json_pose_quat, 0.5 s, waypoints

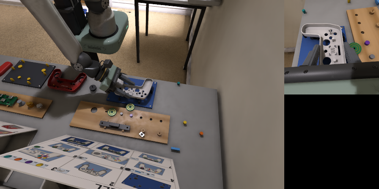R 281 -361 52, 82 0 -58, -1 -100 0, 57. Base. Camera 415 -742 615, -11 54 -83, 98 20 0
{"arm": {"position": [0.281, -0.361, 0.052], "rotation": [0.000, -0.888, 0.003, -0.461], "gripper": 0.057}, "base": [0.000, 0.000, 0.000]}

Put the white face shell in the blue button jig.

{"arm": {"position": [0.281, -0.362, 0.039], "gripper": 0.051}}
